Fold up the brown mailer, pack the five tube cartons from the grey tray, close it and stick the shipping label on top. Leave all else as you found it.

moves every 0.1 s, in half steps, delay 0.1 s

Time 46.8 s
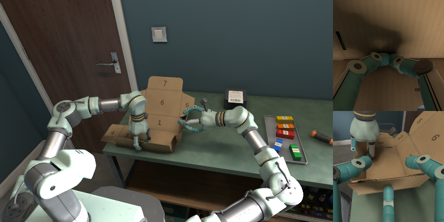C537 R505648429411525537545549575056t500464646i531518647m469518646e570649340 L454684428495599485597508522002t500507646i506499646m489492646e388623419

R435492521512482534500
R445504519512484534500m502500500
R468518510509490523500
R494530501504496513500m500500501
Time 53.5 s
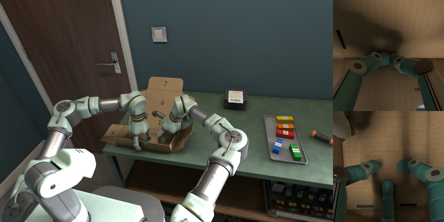C537 R481683439457589514569523569030t500476646i520512647m481510645e543631371 L454684428495599484597509523005t500509646i507499646m488492646e388622419

Rm492507504 Lt500515500i517487500m488494500
Rm492507504 Lt500515501i515489501m489494501
Rm491507504 Lt500511501m493496501
Lt500509501m495498501
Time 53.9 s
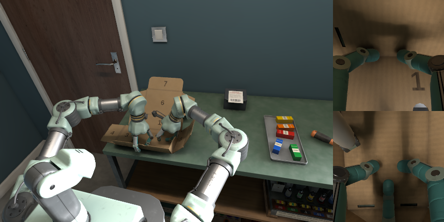C537 R481682439457589514569522569030t500476646i520512647m481511646e543631371 L454684427495599484597509523038t500526646i523486646m475486646e388622419

Lt500503500i502499500m498499500
Rm490507504 Lt500496499i495503498m506503498
Lt500490498i490506497m512507496
Rm489508504 Lt500487497i486508495m515509495
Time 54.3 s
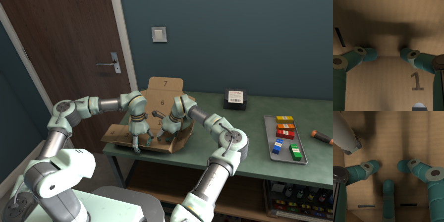C537 R481682439457589514569522569030t500476646i520512647m481511646e543631371 L454684427495599484597509523033t500524645i520488645m477487645e388622419

hold
Lt500507503i507496504m496498503
Rm488508504 Li511494505m492495505
L498492502500500498500t500512503i513493504m489493504
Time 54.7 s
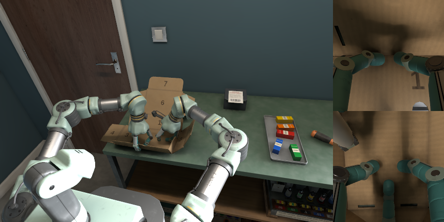C537 R481682439457589514569522569030t500476646i520512647m481511646e543631371 L454684427495599483597509523030t500523646i518489646m478488646e388622419

L496452497500502486500t500514500i514492501m484491501
Rm487509504 L493412493501504476500t500519500i516491500m480488499e454480496
L485386494503506466500t500514500m481489498e433472491
L476392497503506464500t500507500i507496500m487492498e425480490
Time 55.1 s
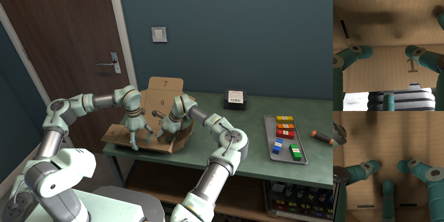C537 R481682439457589514569522569031t500476646i520512647m480511646e543631371 L453671426507598484598496521070t500542647i535480647m459476647e381619418

L465418507503508462500m496498499
Rm487509504 L457446516503508462500m505503500
Rm487509504 L450468524501508460500m509505501
Rm486510504 L446476527501508460500
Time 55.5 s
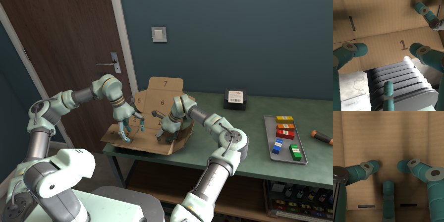C537 R480682439457589514569522569031t500476646i520512647m480511646e543631371 L448660428527595485595475517075t500543647i537479647m456475646e368618416

L444480529501508460500m505503500
R498504498 L444480529503508460500
R492488501 L444480529503508460500
R481476504 L444482529503508460500
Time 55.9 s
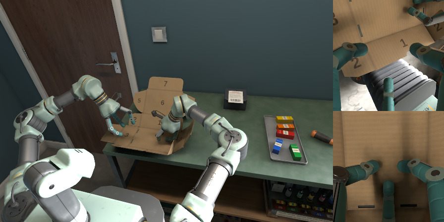C537 R480682439457589514569522569033t500476646i520512647m478513647e543631371 L437655435553584484585448511070t500543647i537479647m463478646e347629412

R464476509 L445484531502508458500
R450484511m494504501 L445490533502508458500
R440492514m504497499 L447496533503510460500
R444498513m510493497 L449502537503508460500
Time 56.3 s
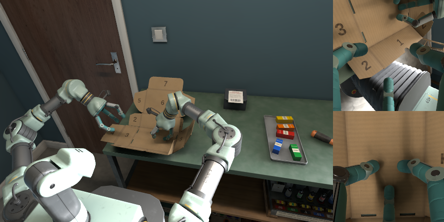C537 R472679441457589513569523569041t500476646i520512647m468520650e537629375 L427653441572567482569428506070t500543647i537479647m463478646e336638407

R460510509m511492497 L451506538503508460500
R482520502 L452508540503508460500
R494528499 L452510540503508460500
R498528498 L452510540503508460500
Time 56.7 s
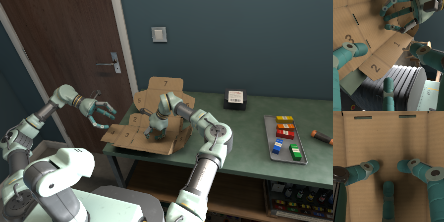C537 R466682443457589514569523569031t500476646i520512647m480512646e533631377 L418654449586547479548413501070t500543647i537479647m463478646e331647404

R498520498 L452510540503508460500
L452510542503508460500
Rm494504503 L452512542503508460500
Rm492505504 L456510539503508462500
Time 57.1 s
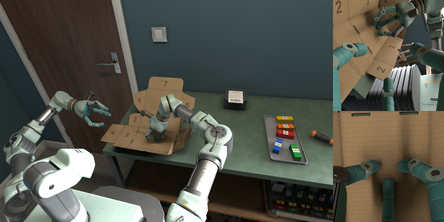C537 R466684443457589514569522569027t500476646i520512647m485508643e533632378 L409656457594524475524403498070t500543647i537479647m463478646e333654405

Rm490506505 L473506523501506474500
Rm489507506
Rm487508506 L500496498
Rm486509506
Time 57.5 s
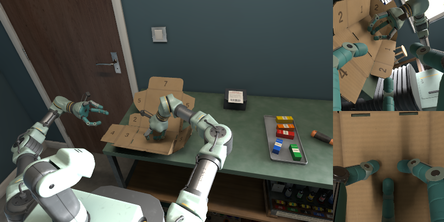C537 R466683443457589514569522569027t500476646i520512647m485508644e533632378 L405657460595513472513401497070t500543647i537479647m463478646e336656407

Rm485510506
Rm484510507 L502498498
Rm483511507
Rm482511507 Lt500505501i505498501m496498501
Rm481512506 Lt500523501i521488501m480489501
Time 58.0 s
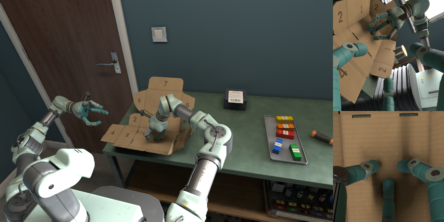C537 R466683443457589514569522569028t500476646i520512647m484509645e533632378 L405656460595514472513401497070t500543647i537479647m463478646e336656407

Rm480512506 Lt500545494i540477494m459476494
Rm479512506 Lt500554483i550471483m453473486
Rm478513506 Lt500543480i538478482m460477481
Li523487485
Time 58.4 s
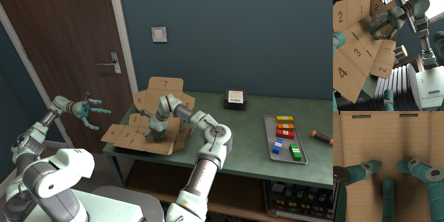C537 R466683443457589514569522569028t500476646i520512647m484510645e533632378 L405656460595514473513401497142t500585642i573458644m428458644e336656407

Rm477514506 Lm489494491
Rm476514506
Rm475515506
Lt500502497
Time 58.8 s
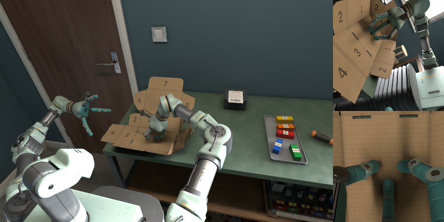C537 R466683443457589514569522569029t500476646i520512647m483510645e533632378 L405656460595514473513401497142t500607630i595446629m405445629e336656407

Rm474515506
Rm473516506 L517512494
L538532489500500498500
Rm472516506 L557550483
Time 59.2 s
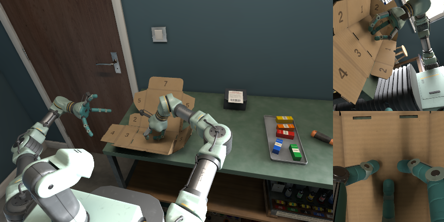C537 R465683443457589514569522569029t500476646i520512647m482511645e533631378 L408659459595513473513401496142t500609627i595445629m404445628e337657407

Rm471516506 L563556482499500496500
Rm471517506 L561554482
Rm470517506 L561554482
L561540482500500498500
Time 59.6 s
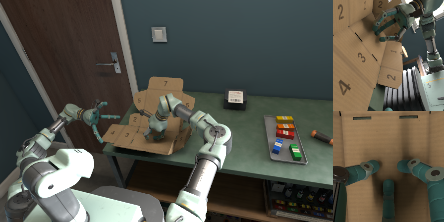C537 R465683443457589514569522569030t500476646i520512647m482511646e533631378 L419669456595511472511401497142t500609627i595445629m404445628e339665406

Rm470517506 L563522482
Rm469517505 L561504482
Rm469518505 L561500480e515508506
L561498480e517508506
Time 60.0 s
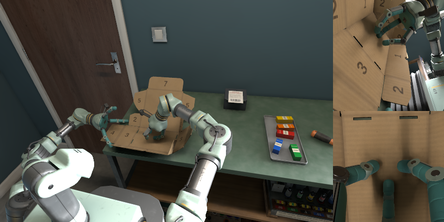C537 R465682443457589514569522569030t500476646i520512647m482511646e533631378 L430672453595510472510401497142t500609627i595445629m404445628e342669407

Rm468518505 L561500482e521506509
L563498482
Rm468518505 L565498480
L567496479
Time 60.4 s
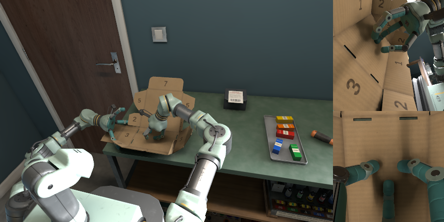C537 R465682443457589514569522569031t500476646i520512647m481511646e533631378 L440673450596511472510401497142t500609627i596445628m404445628e345670408

L565494479i499500500m501500500
Rm468518505 L550486485
L528474490
Rm469517504 L515460494
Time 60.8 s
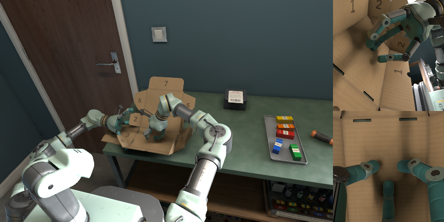C537 R466682443457589514569522569032t500476646i520512647m479512646e533631378 L448672448595511472511401497142t500609627i594445629m405444629e348671409

L509450495i502500499m499501500
Rm471516504 L507444495i503502499
Rm472516504 L504446497t500498501i502502500m498504500
Rm473515504 L502456498i497504504m502505504
